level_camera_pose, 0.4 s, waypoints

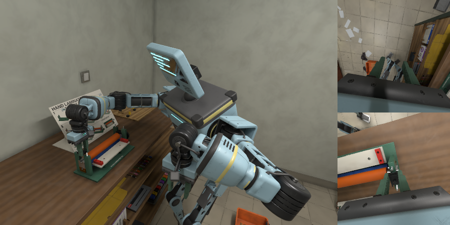R -380 571 767, 0 100 0, -39 0 -92, 23. L 60 498 481, 0 100 0, -87 0 49, 48. Base. Camera 719, 2 41 91, 100 -5 0
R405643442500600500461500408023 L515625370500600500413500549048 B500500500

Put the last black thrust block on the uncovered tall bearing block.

R405644442500600500460500408000
